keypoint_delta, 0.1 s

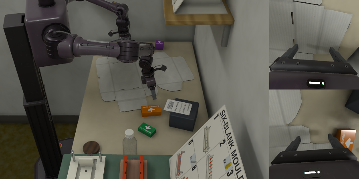R 80 1129 1349, 18 98 -1, 17 -4 -98, 95. L -82 1130 1791, 5 100 1, -22 0 98, 108. Base. Camera 1174, -1 64 77, 100 2 0

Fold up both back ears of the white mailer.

R500510500506498460493501539 L528509499524499464503499542 B500500500
